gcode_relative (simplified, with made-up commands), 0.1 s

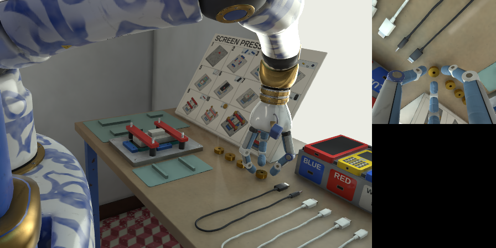R 111 -516 29, 0 0 -100, 84 54 0, 35, tips 0 -25 146, 22 13 147, -22 12 147. Base. Camera -441 -117 359, 88 -33 -35, -33 -94 6

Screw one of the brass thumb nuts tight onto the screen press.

G91 G1 X0.0 Y0.0 Z-5.0 A0.0 B0.0 C0.0 S35.4
